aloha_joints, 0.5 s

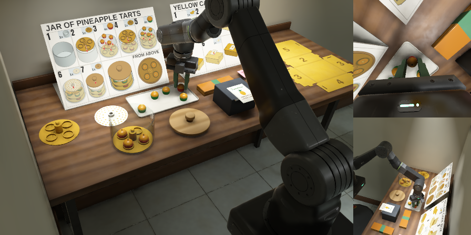R joints -2 63 53 0 64 46, 723 -45 32, 0 1 -100, -71 -71 0, 29. Torso joints 478. Base. Camera -199 518 739, 67 -40 -63, -48 -87 4
[-0.028, 1.093, 0.933, 0.006, 1.118, 0.810, 0.27, 0.478, 0.000, 0.000, 0.000]

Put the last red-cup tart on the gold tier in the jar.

[-0.053, 1.040, 0.970, 0.004, 1.131, 0.835, 0.26, 0.478, 0.000, 0.000, 0.000]
